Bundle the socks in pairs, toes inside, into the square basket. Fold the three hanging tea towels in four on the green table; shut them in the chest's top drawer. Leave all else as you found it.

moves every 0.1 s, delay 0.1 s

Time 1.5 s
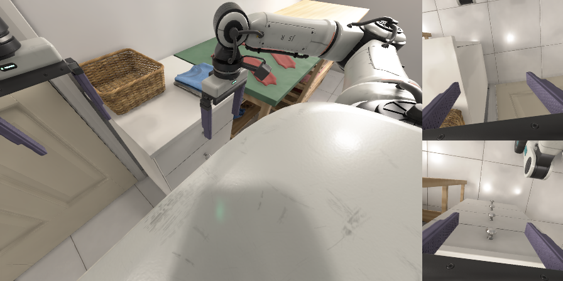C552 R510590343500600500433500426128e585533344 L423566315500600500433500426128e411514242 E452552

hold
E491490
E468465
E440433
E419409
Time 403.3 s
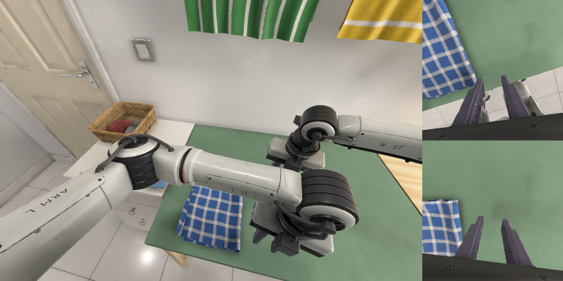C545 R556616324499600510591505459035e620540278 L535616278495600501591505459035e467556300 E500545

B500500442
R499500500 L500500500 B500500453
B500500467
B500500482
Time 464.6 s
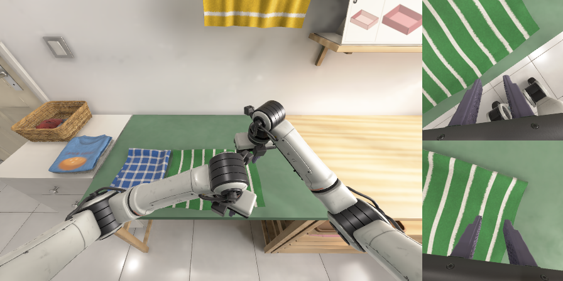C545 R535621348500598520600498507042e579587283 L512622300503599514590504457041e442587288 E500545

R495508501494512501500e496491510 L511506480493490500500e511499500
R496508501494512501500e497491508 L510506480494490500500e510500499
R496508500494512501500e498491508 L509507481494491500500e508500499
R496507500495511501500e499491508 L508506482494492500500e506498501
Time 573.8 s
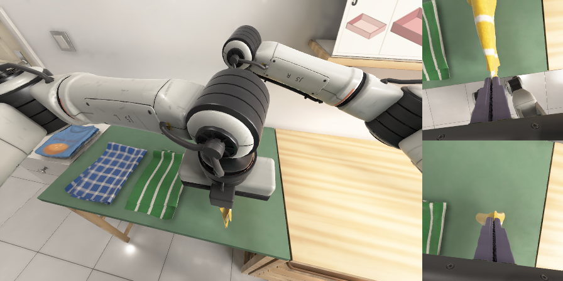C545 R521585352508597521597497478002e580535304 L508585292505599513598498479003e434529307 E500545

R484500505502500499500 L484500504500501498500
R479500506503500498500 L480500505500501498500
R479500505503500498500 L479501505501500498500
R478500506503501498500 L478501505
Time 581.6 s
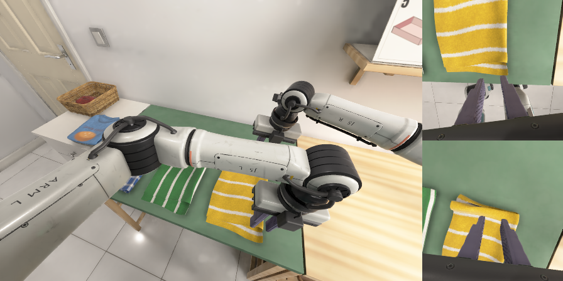C545 R546612348488599512597514480030e608549288 L533612288487599503597513479031e468547301 E500545

B500500555
B500500559
B500500563
B500500567
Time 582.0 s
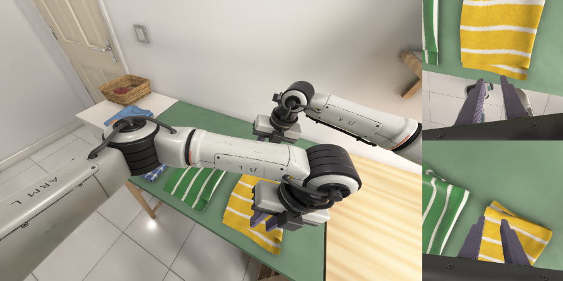C545 R546612348488599512597514480030e608549288 L533612288487599503597513479031e468547301 E500545

R499500501 B500500571
B500500574
L499500501 B500500576
B500500578
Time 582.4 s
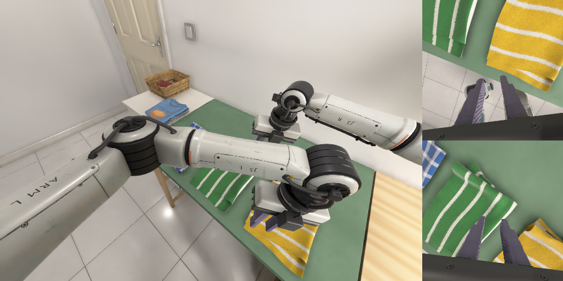C545 R545612348488599512597514480030e608549288 L533612288487599503597513479031e468547301 E500545

L500500500 B500500580
B500500582
B500500582
B500500582
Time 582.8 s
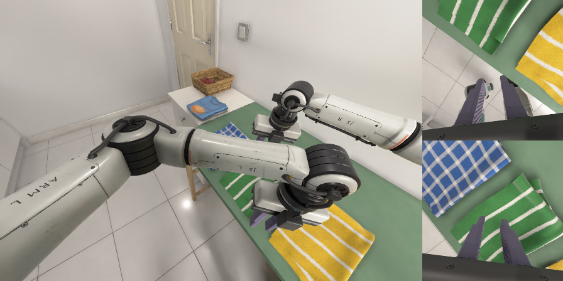C545 R545612348489599512597514480030e608549288 L533612288487599503597513479031e468547301 E500545

B500500582
B500500582
B500500581
B500500580
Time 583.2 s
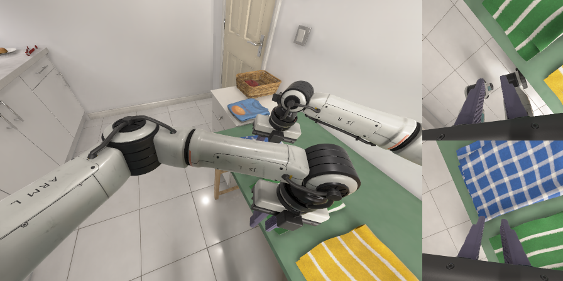C545 R545612348489599512597514480030e608549288 L533612288487599503597513479031e468547301 E500545

B500500577
B500500574
B500500572
B500500569
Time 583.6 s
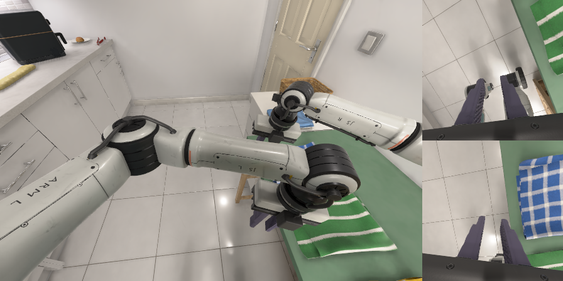C545 R545612348489599512597514480030e608549288 L533612288487599503597513479031e468547301 E500545

B500500565
B500500560
B500500556
B500500551
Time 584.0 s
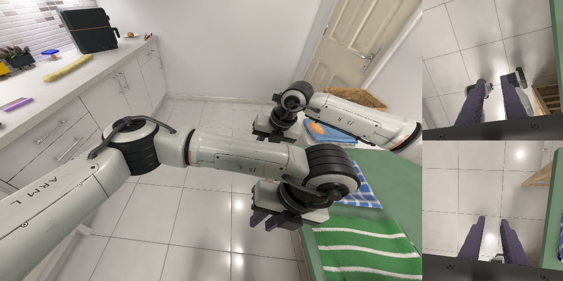C545 R545612348489599512597514480030e608549288 L533612288487599503597513479031e468547301 E500545

R501500499 B500500546
B500500541
B500500535
B500500529
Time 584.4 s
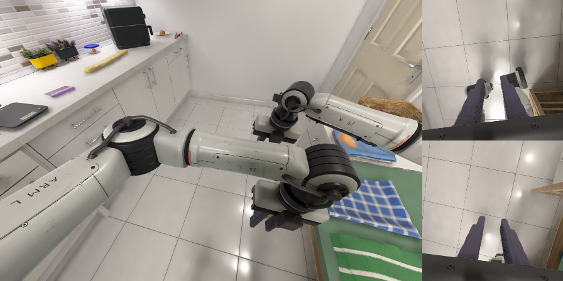C545 R546612348489599512597514480030e608549288 L533612288487599503597513479031e468547301 E500545

L501500500 B500500523
B500500517
R501500500 L501500499 B500500511
B500500505
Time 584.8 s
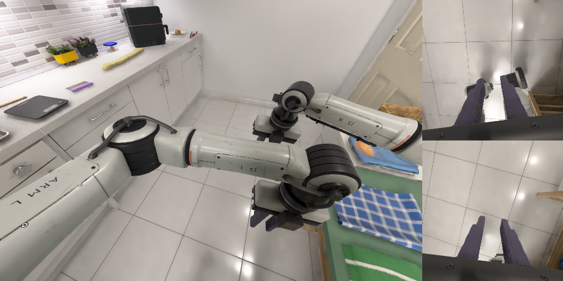C545 R546612348489599512597514480030e608549288 L533612288487599503597513479031e469547301 E500545

B502500501
L500500500 B507500500
B513500500
B520500500
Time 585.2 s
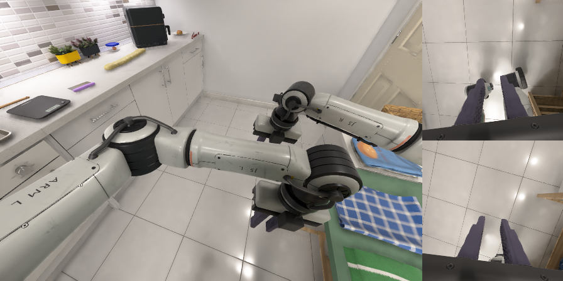C545 R546612348488599513597514480030e608549288 L533612288487599503597513479031e469547301 E500545

B525500500
B531500501
R500500500 B536500501
B541500500
